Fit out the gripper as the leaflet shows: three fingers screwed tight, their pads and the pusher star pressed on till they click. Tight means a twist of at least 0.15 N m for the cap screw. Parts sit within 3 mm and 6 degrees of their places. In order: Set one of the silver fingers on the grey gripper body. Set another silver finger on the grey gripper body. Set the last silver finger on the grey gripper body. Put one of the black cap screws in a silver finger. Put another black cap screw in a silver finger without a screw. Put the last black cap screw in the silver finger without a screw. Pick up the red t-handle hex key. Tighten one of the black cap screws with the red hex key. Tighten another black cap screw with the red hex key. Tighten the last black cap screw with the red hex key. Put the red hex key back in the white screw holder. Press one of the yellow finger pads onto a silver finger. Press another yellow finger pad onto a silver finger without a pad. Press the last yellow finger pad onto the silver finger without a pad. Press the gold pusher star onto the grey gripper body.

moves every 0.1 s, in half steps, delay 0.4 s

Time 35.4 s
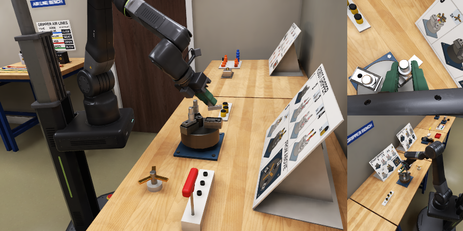C524 R522581454560576526557482420019e444470489

hold
hold
hold
R497500504
R499500504
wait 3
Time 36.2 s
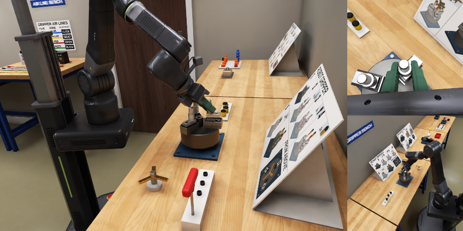C524 R522585453560575528551490415019e446472487

R498504502
R498510502500500498500
R500510502
R500506502
R497502504
R495498507
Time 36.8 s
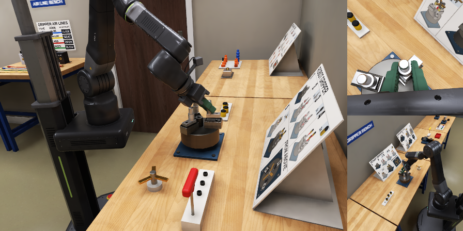C524 R522586453560575528551490415019e446473486

R495498505504500501500
R498498502512500502500
R500500500516500502500
R500502500514500502500
R500502500
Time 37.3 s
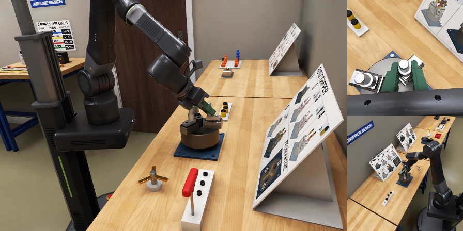C524 R522587454561574528551490415019e447473485

R500500500
hold
hold
R500498500500500500522
hold
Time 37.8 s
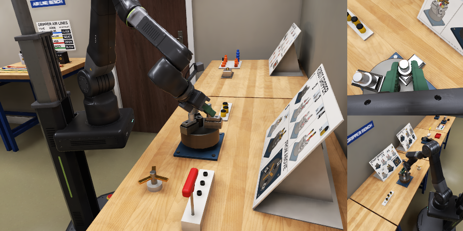C524 R522588453560572535551500414019e448475482

hold
hold
hold
hold
hold
hold
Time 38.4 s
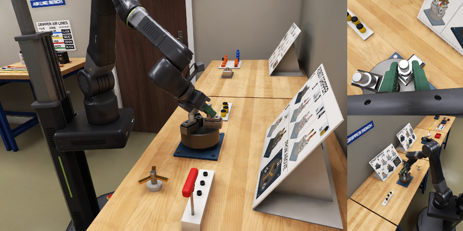C524 R522588453559572536551500414041e449475482

R497488504
R498474502
R498454500
R497440496496498499500
R492434481488490502500
R489440462479482503500
R486466440469470506500
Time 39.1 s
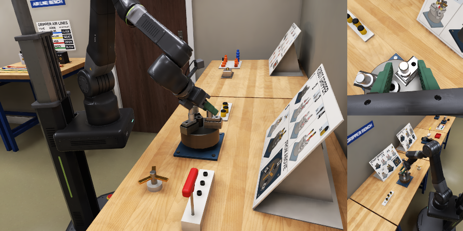C524 R522583452560572535551500414041e446473484

R480498421459456509484
R478528408452444512500
R474548404450436512500
R474560404452430514500
R474562404453428516500
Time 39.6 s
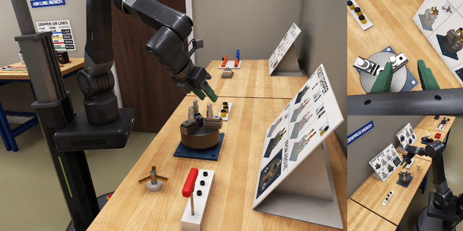C524 R519572439549582530570484430041e444472485

R476564406459428519500
R474564408465428520500
R476566408469430522500
R477564414475434521500
R482554435483448518500
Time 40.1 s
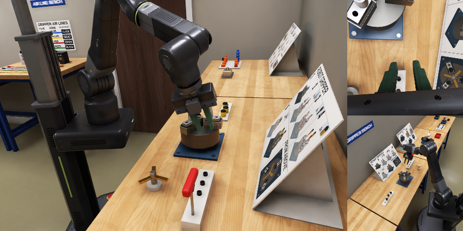C524 R512587413522597515598479496025e455483471

R486542456488466513500
R490522481493482507500
R497506496
hold
hold
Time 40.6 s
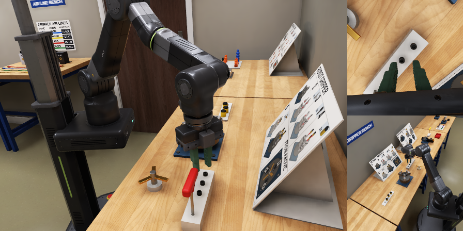C524 R507602392501600502587499549025e465497460

R499518504
R503534504498502498500
R503540504
R499532504
R497518504
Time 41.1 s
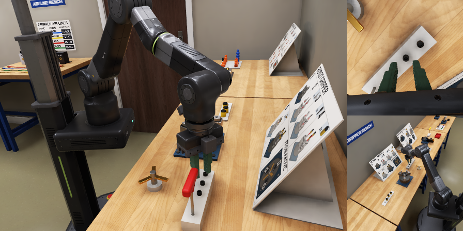C524 R507605391499600501586500551025e466498459

R498504502
hold
hold
R498498502500500500474
hold
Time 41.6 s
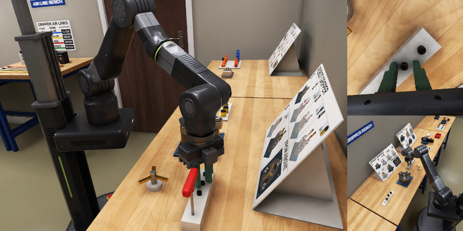C524 R508612392500600500586500550025e467501457

hold
hold
hold
hold
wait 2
R500474502
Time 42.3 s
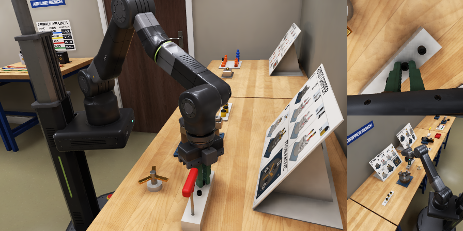C524 R508612392500600500586500550012e467501457

R499450504500498500500
R505442521500492500500
R511448542500484500500
R518444563500476500500
R522440580500472500500
R525440588500472500500
R525442588500472500500
R527442588502472500500
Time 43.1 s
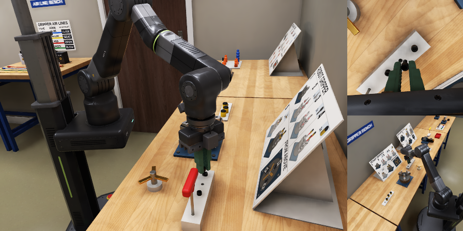C524 R510600398500600500582500558012e465492466

R526442590502470500500
R526446590500470500500
R526450590500472500500
R526462592502472500500
R527478588502474500500
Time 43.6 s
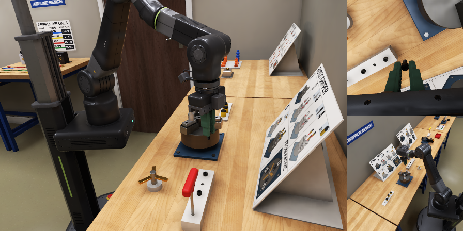C524 R517584421500600500563500577012e461481483

R521506573500478500500
R513530552500480500500
R506544529500484498500
R502544514500488498500
R499526506500492500500
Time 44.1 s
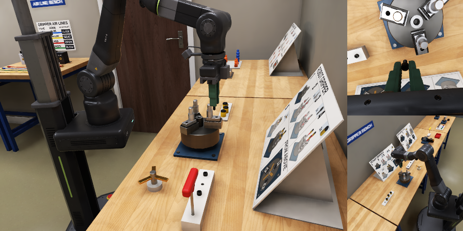C524 R525575445500600500541500591012e458475495

hold
hold
hold
hold
R498500500
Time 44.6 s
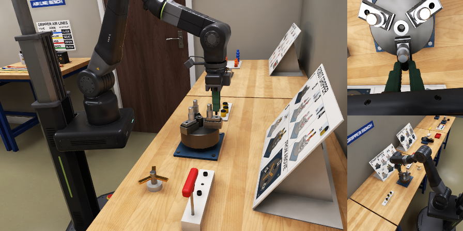C524 R526584450500600500530500595012e462477496

R498502500
R498506500
R498508502
R498508502
R498510502
R498510502
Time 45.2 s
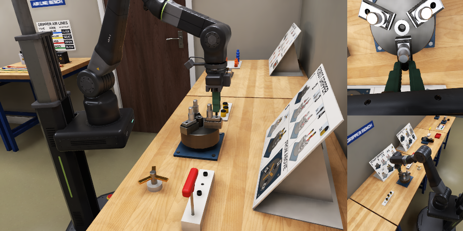C524 R526585450500600500530500595012e462477496

R498510502
R498508502
R498506502
hold
hold
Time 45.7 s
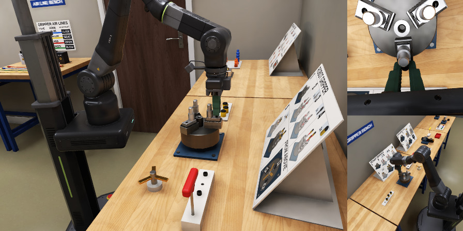C524 R526588450500600500530500595012e463478495

R500498502500500500515
R500498502500500500514
hold
hold
hold
hold
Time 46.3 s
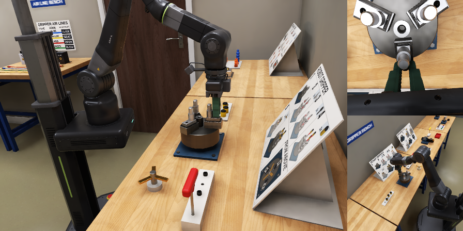C524 R526589450500600500530500595012e464478495

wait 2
R498488502
R498474500
R496456499
R495446495
R492438485500498500500
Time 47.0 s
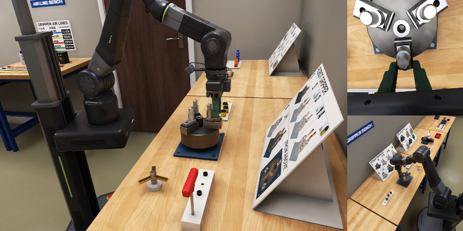C524 R526588450500600500530500595026e463478495

R490440470500496500500
R484462453500494500500
R478490439500492500500
R474520426500490500500
R472540420500490500500
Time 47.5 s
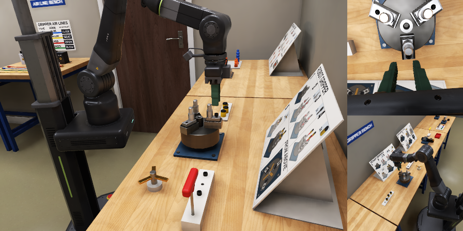C524 R525574446500600500529500596026e458475496

R472554420500490500500
R472560424498490500500
R474562426498490500500
R474560426498492500500
R473562428498492500500
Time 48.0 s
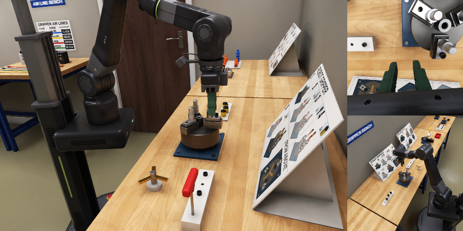C524 R519580426500600501520499598026e460480484

R475560432500492500500
R481552449500494500500
R488538468498496500500
R494518487
hold
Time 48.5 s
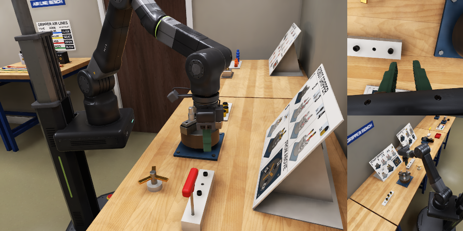C524 R512598406500600501512499599026e465490469

hold
R498498502
R498502502
R498516502
R497532504
R497538504500498498500
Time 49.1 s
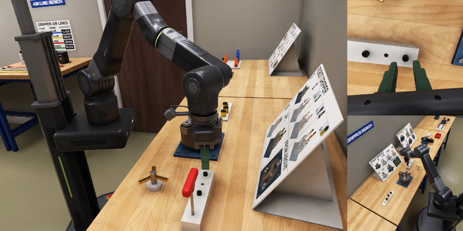C524 R511603401500600500510500600026e466494465

R497532504
R498518502
hold
hold
hold
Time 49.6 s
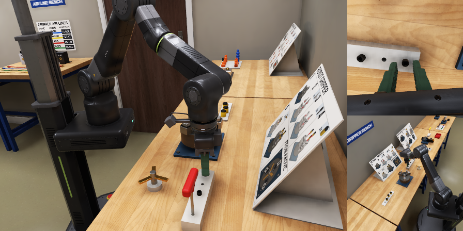C524 R511610401500600500509500600026e468497463

hold
R498498502500500500474
hold
hold
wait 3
R500498502
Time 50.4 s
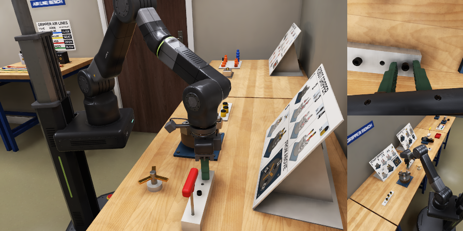C524 R510612401500600500509500600020e468497463

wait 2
R498498502
hold
R498494502
R498474502
R497452506
R493446521500488500500
R491450539500476500500
R486448561500464500500
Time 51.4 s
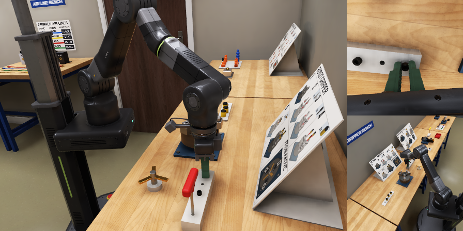C524 R511611401500600500509499600012e468496463

R482444578500456500500
R478442586500454500500
R478446588500454500500
R478450590500454500500
R480452590500454502500
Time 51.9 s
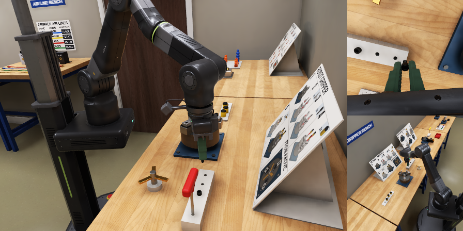C524 R508597411501600500488500599012e461484474

R480462586500458502500
R482478576502464500500
R487498553502474500500
R492514529500482500500
R496514514
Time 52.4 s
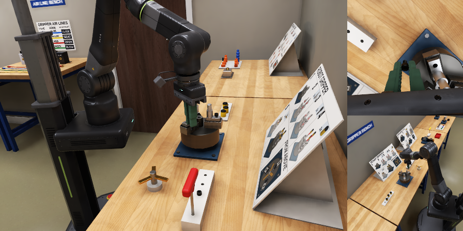C524 R503583435500600499447501585012e449472492

hold
hold
hold
hold
R500502500500498500500
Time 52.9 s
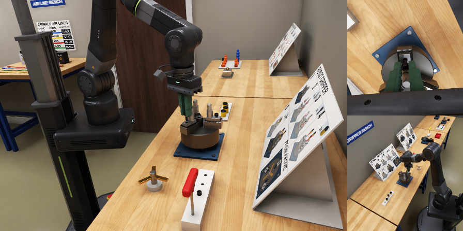C524 R501584445500600500433500574012e447470496

R500504500
R500508500
R498510502
R498510502
R498510502
R498510502
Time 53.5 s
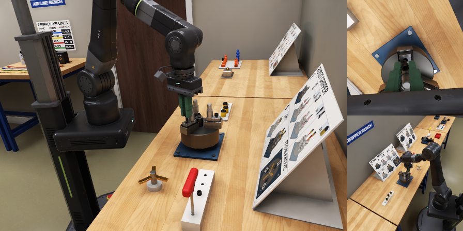C524 R501585444500600500432500573012e448470495

R498510502
R500506502
hold
R500500500500500498500
hold
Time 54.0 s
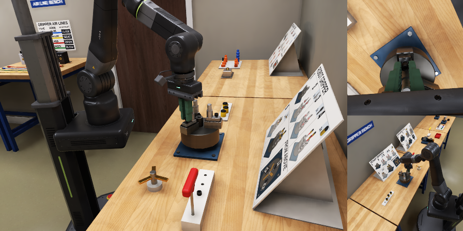C524 R501589445500600500432500573012e449471494

R500498502500500500500
hold
hold
hold
hold
R500500502500500500515
